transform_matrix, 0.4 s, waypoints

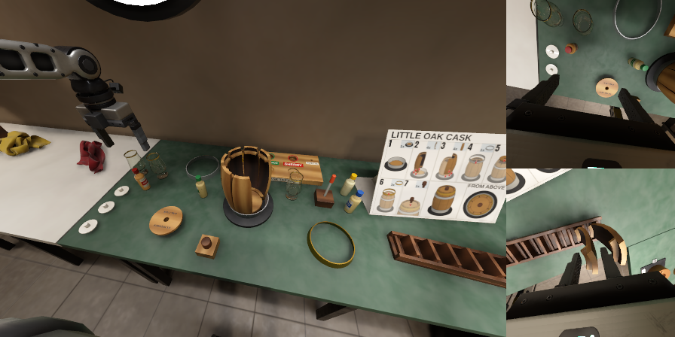R 369 -691 204, -3 -21 -98, -10 -97 21, 36. L 470 450 253, 0 0 -100, 0 -100 0, 110. Base. Camera 121 13 547, 72 12 -69, 16 -99 0
right matrix: 0.994 -0.104 -0.028 0.369 -0.107 -0.973 -0.207 -0.691 -0.006 0.209 -0.978 0.204; gripper: 0.036
left matrix: 1.000 0.001 0.000 0.470 0.001 -1.000 0.000 0.450 0.000 0.000 -1.000 0.253; gripper: 0.110
base: 0.000 0.000 0.000

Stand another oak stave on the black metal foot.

right matrix: 0.994 -0.106 -0.018 0.369 -0.107 -0.971 -0.214 -0.691 0.005 0.214 -0.977 0.205; gripper: 0.000
